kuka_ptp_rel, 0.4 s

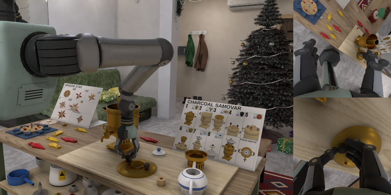R joints 95 24 -126 101 -57 -2 -137, 487 -145 58, 0 -2 -100, 52 -86 2, 23, tips 0 -21 145, 23 17 146, 0 20 147, -23 16 147. L joints 34 128 13 136 -69 43 -87, 357 347 530, 43 -6 -90, 52 -80 30, 126, tips 0 76 145, 23 -74 147, 0 -74 147, -23 -74 147. Torso joints 782. Base. Camera -381 -818 536, 82 54 -19, 55 -83 1

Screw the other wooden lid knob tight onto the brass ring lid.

R: PTP_REL {A1 -0.24, A2 -0.39, A3 0.22, A4 0.12, A5 -0.23, A6 -0.31, A7 1.07}
R: GRIP(7.1)
R: SET_thumb({thumb_x 0.0, thumb_y 9.9, thumb_z -6.1})
R: SET_index({index_x 0.0, index_y -4.1, index_z -2.9})
R: SET_middle({middle_x 0.0, middle_y -4.0, middle_z -2.5})
R: SET_ring({ring_x 0.0, ring_y -4.7, ring_z -2.9})
